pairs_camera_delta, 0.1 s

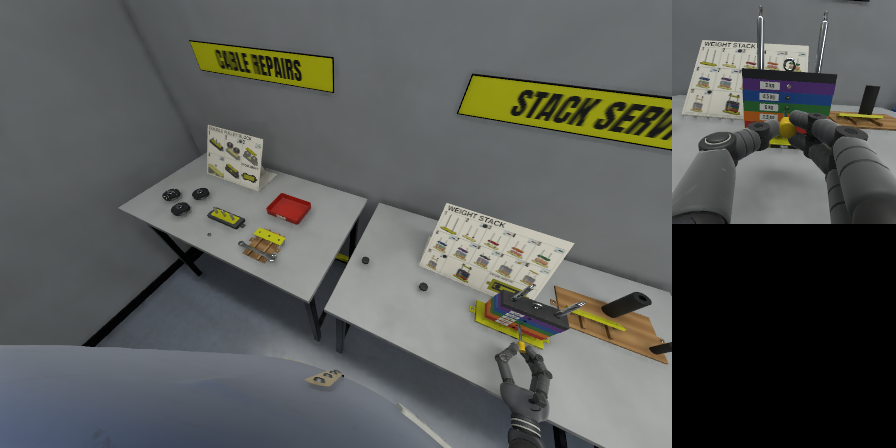R 582 402 707, 43 -67 60, 90 32 -29, 10, tips 0 -16 175, 15 16 177, -15 17 177. Base. Camera 883, -1 -66 -75

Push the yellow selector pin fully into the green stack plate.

position x=+2 y=-3 z=+1 rotation rx=+0.0 ry=+1.0 rz=+0.5 grip=-10 thumb thumb_x=+0 thumb_y=+17 thumb_z=-8 index index_x=+0 index_y=-13 index_z=-5 middle middle_x=+0 middle_y=-16 middle_z=-7
